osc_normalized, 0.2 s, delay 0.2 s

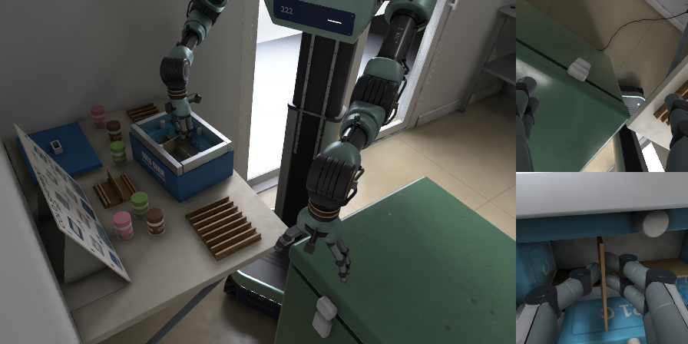R 280 -340 948, 7 9 -99, 38 92 10, 0, tips 0 -8 145, 12 7 147, -12 7 146. L 656 237 1086, 0 0 -100, 0 -100 0, 126, tips 0 75 145, 12 -74 147, -12 -74 147. Base. Camera 1221 328 1806, -70 -28 -66, -43 90 7

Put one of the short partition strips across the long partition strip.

[0.000, 0.001, -0.002, 0.000, 0.000, 0.000, 1.00, 0.000, 0.000, 0.000, 0.000, 0.000, 0.000, 0.000, 0.000, 0.000, -0.001, 0.003, 0.000, 0.000, 0.000, 0.000, -1.00, 0.000, 0.000, 0.000, 0.000, 0.000, 0.000, 0.000, 0.000, 0.000, 0.000, 0.000, 0.000]
